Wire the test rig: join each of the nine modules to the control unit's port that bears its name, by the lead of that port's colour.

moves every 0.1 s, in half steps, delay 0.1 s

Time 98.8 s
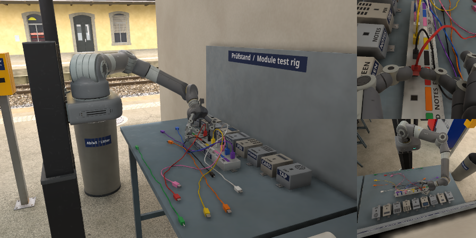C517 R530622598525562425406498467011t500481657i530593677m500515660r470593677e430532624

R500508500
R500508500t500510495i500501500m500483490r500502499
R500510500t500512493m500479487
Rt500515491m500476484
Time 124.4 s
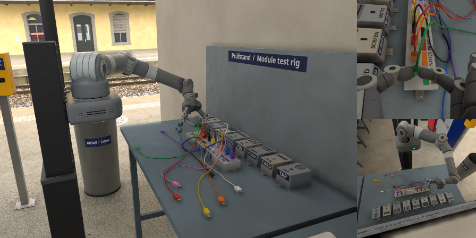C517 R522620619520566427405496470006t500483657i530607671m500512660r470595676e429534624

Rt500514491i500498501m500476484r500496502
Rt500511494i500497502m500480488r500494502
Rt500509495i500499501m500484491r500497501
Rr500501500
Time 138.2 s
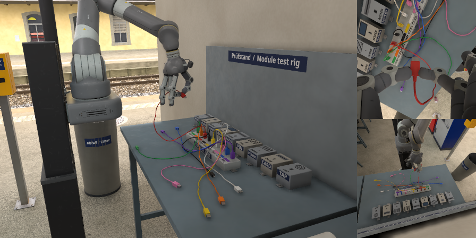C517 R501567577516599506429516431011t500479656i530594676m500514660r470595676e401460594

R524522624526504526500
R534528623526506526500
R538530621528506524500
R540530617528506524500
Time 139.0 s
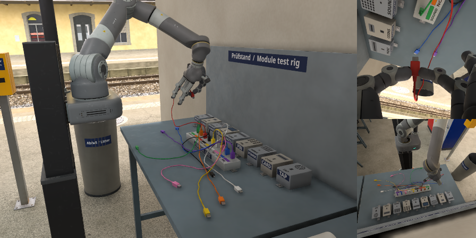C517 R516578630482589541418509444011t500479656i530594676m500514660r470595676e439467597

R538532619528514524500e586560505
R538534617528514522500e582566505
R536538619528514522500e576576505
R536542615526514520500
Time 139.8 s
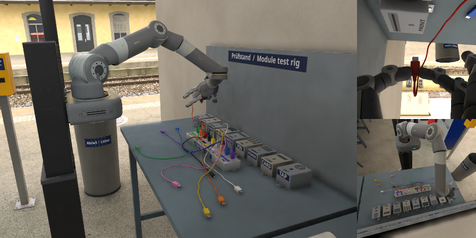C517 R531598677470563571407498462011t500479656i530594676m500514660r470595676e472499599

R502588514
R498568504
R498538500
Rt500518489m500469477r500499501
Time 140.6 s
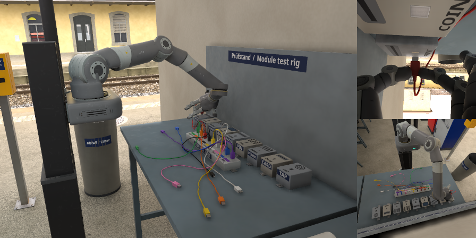C517 R532615680470561573407499464011t500479656i530590678m500514660r470589678e477516599

Ri500503499r500503499
Ri500505498r500505498
hold
R500502500
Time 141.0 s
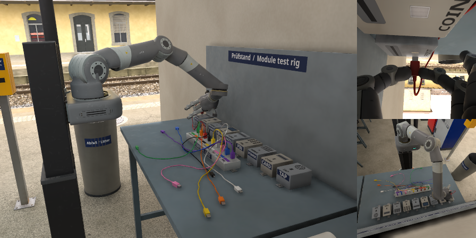C517 R532615680470561573407499464011t500479656i530591678m500513660r470591677e477516600

R500504500
R500506502
R500508502i500502500r500502500
R500508500
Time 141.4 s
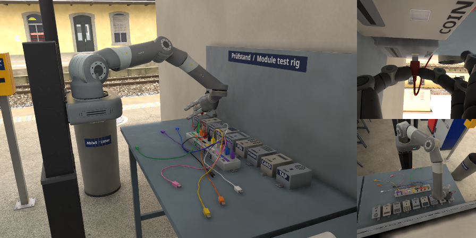C517 R532616680470561573407499464011t500479656i530593677m500513660r470593677e477517600

R500506500
R500506500
R500506500
R500506498
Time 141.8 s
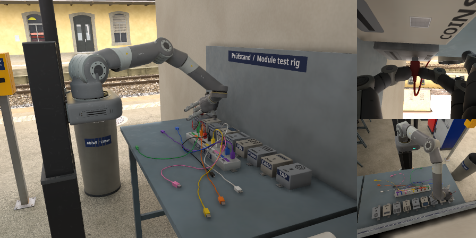C517 R532618680470561574407499464011t500479656i530595677m500514660r470595677e477518600

R500506498498500500500t500511495m500481488
Rt500513493m500478485
R500504500t500515492m500475483
Rt500517490m500472480
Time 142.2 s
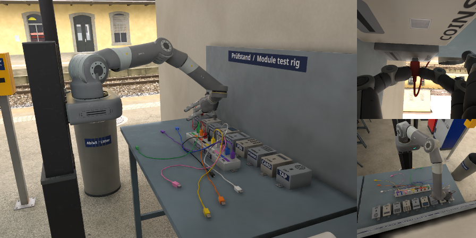C517 R532618680471561573407499464011t500479656i530595677m500513660r470595677e477519600

R500506498t500520488m500468475
R500510498
R500514498t500521488m500466475
R500518498
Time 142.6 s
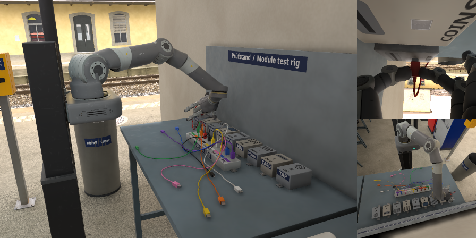C517 R532618680471561573407499464011t500479656i530595677m500514660r470595677e477519600

R498520498
R498524500
R498524500
hold
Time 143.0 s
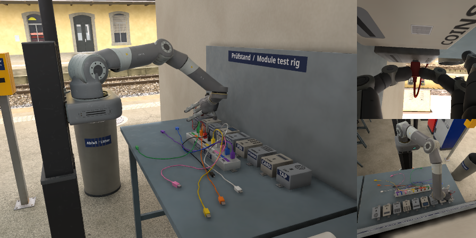C517 R532619680471561573407499464011t500480656i530595677m500514660r470595677e478520599

hold
R498524500
R498528500
hold
hold
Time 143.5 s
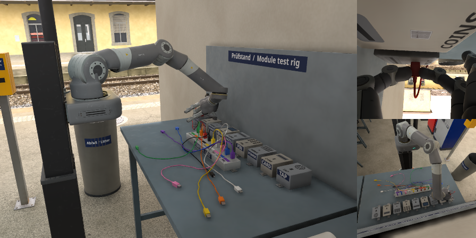C517 R532620680471561573407499464011t500480656i530595677m500514660r470595677e478521599

hold
R498512498t500511495m500481489
R498504498t500501500m500499500
Rt500498500m500501500
R500504498t500497500m500502500
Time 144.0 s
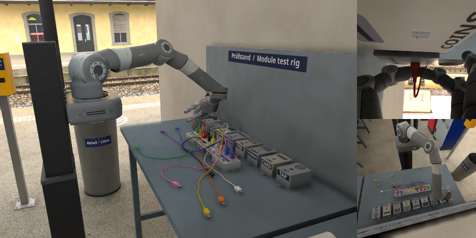C517 R532620680471562573407499464012t500479656i530595677m500514660r470595677e478520600

R498504500t500496500m500503500
R500500498t500492501i500508496m500510499r500509496
R504482488500498496500t500491501i500517491m500511500r500517491
R508462476498498490500t500495501i500517490m500507500r500518489
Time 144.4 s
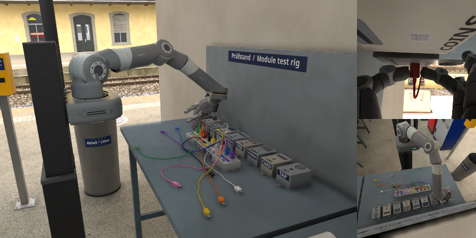C517 R532621680471562573407498464018t500476656i530595677m500517660r470595677e478520599

R506454476492500478500t500500501i500514490r500514491e454436525
R502456482485500462500i500507494r500512491e421426543
R500460492483500454500i500508494r500511491e403430547
R500460492481500450500r500506495
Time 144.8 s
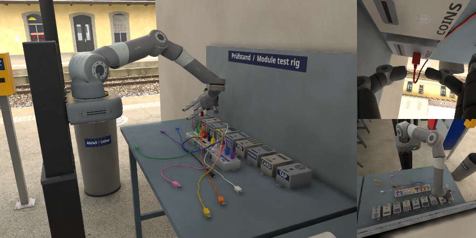C517 R534612675482570569408513463031t500471657i530610669m500526660r470617664e469507604

R500450490481502448500i500508494r500505496
R500436488483504452500i500505496r500505496
R502414478490510472500i500505496
R505400462500520492500i500505495
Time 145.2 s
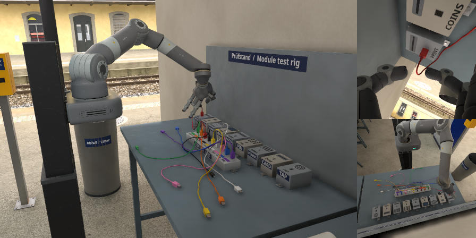C517 R535601673510580559418540460031t500472658i530618663m500526660r470622659e445495613

R505418430508534500500i500505495e448426475
R499448402512544504500i500505496r500501499e450436475
R496480388514548504500i500505496
R500502386514550504500
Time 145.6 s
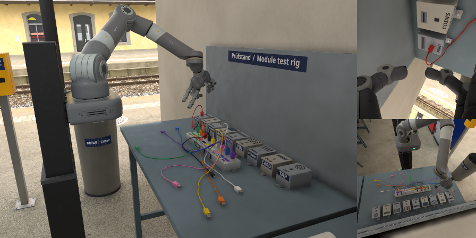C517 R535583658526577558412544482031t500472658i530620661m500526660r470624657e433479608

R502512386514552504500i500502498e474474488
R500512392514552504500e476484494
R495512398514552504500e478488496
R499512400512552504500e482492496
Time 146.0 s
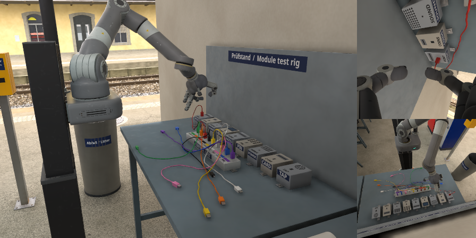C517 R535584633546571553411540523031t500472658i530623659m500526660r470625657e428472604

R501512402512550504500i500503497e484498500
R499510404514550504500e484502504
R499510406514552504500
R499510408514552504500
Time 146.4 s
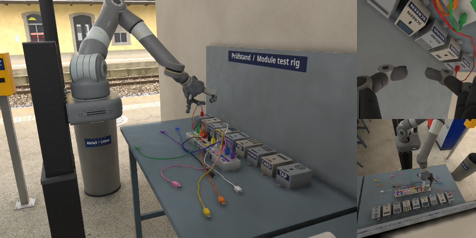C517 R535587611562568539426533559031t500472658i530622659m500526660r470625657e425471604

R501510408512552504500
R501510408512552502500
R501508408514552502500
R501508408514552504500
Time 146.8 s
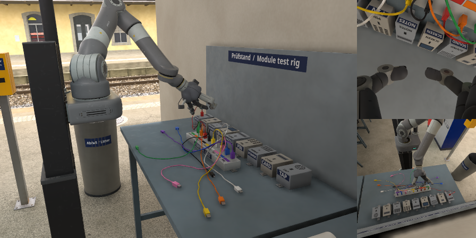C517 R536589590572567519455523586031t500472658i530622659m500526660r470625657e424471604

R501510406512552504500
R501510406512552502500
R501510404512552502500
R503510402512552504500
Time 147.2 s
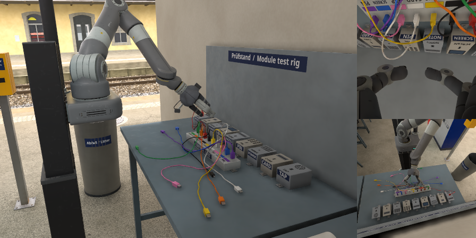C517 R536591568574567497493512599031t500472658i530622659m500526660r470625657e427471604

R505510398514552504500
R503508396514550502500
R504508392514550502500
R504510388514552504500
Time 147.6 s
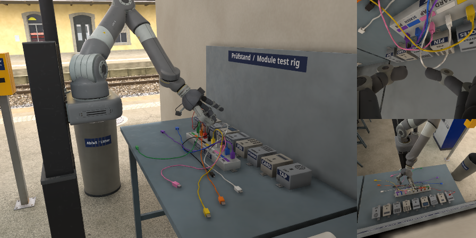C517 R536593545567570477531501595031t500472658i530622659m500526660r470625657e437470600

R506510390512548504500
R505508396510542502500
R503506418508530502500
R501504442506520502500
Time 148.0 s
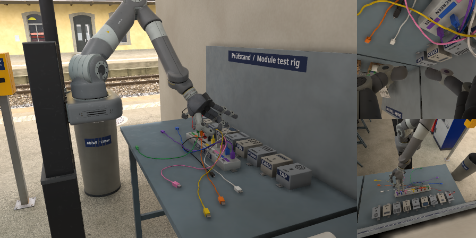C517 R537595520554575462563494577031t500472658i530622659m500526660r470625657e453467590

R500500470504512500500
R500500492500504500500
hold
hold
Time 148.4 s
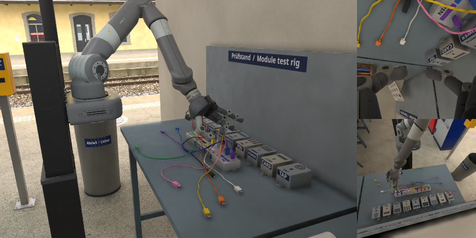C517 R537596512550576459571492570031t500472658i530622659m500526660r470625657e458466585

B499500499
B491500500
B476500500
B461500501
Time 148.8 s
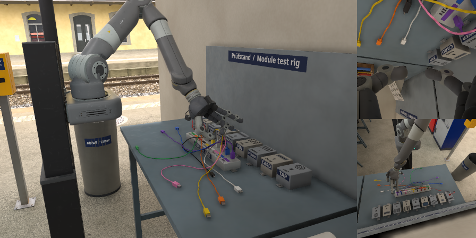C517 R536596512549576458571493570031t500472658i530622659m500526660r470625657e457467585

B453500501
B452500501
B457500500
B469500500
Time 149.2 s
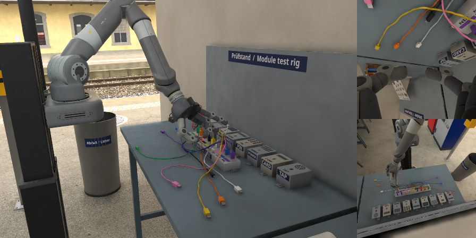C517 R517596504550576458571492570031t500472658i530622659m500526660r470625657e439467578

B485500500
hold
hold
hold
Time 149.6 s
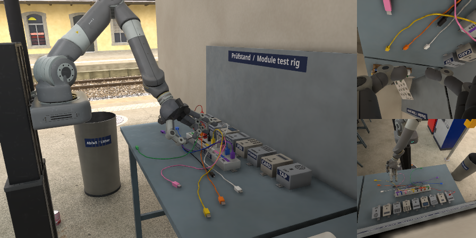C517 R509596501550576459570492570031t500472658i530622659m500526660r470625657e431466574

hold
hold
hold
hold
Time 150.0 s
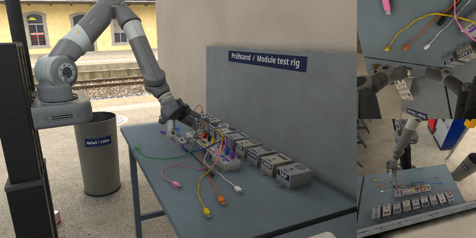C517 R510596501550576458571492570031t500472658i530622659m500526660r470625657e431467574

hold
R490492498i500502498m500499500
R478492496t500505498i500501499m500492496r500497503
R462518491t500503500i500503498m500497500r500499500
